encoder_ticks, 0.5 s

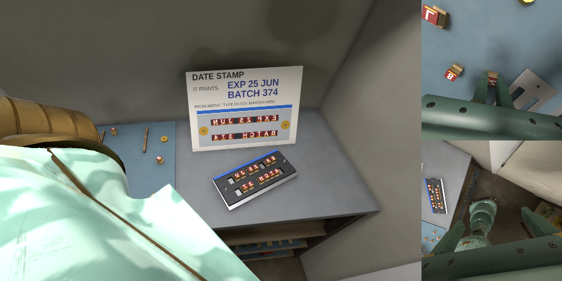R joints 145 40 -123 95 -90 112 -172, 428 -242 533, 2 0 -100, 0 -100 0, 110. L joints -44 25 53 90 79 -95 -124, 20 617 34, -1 0 -100, -97 25 1, 15. Torso joints 457. Base. Head 46 51. Camera 85 55 669, 44 45 -77, 72 -70 0
3702,2509,650,3134,1029,3325,86,110,1552,2334,2657,3070,2943,968,639,15,457,0,0,2048,2571,2625

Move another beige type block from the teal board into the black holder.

3701,2508,650,3132,1029,3326,85,110,1506,2336,2663,3214,2995,886,710,0,457,0,0,2048,2571,2625
